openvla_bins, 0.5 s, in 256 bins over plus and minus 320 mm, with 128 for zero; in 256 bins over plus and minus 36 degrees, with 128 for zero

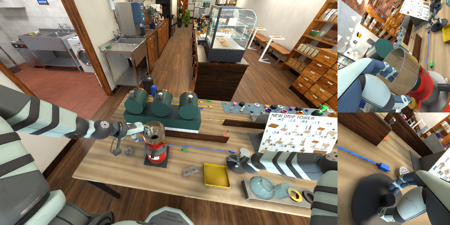R 434 315 722, -1 70 71, 64 -54 54, 39, tips 13 14 104, 20 65 105, 6 65 105, -9 34 54. L -124 119 561, 19 59 78, -79 56 -23, 36, tips 13 -13 105, 20 -61 105, 5 -62 105, -8 -34 55. Base. Head 10 45. Camera 1563, 0 -71 -71

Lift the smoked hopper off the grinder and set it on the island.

128 128 128 128 128 128 120 128 128 128 128 128 128 128 128 128 128 128 128 128 128 128 128 128 128 58 128 125 128 128 131 128 128 131 128 128 128 128 128 128 128 128 128
